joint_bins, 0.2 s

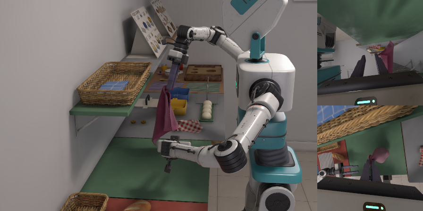R joints 120 47 -94 112 -71 80 86, 443 -126 356, 25 26 -93, -29 -90 -32, 6. L joints 49 61 -73 107 139 -47 -87, 380 68 154, -7 -93 -36, 100 -7 0, 36. Torso joints 402. Base. Camera 223 1676 892, 14 -93 -33, -99 -14 -2

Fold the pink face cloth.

128 128 128 128 128 128 128 9 137 98 132 95 129 108 129 71 128 128 128 128
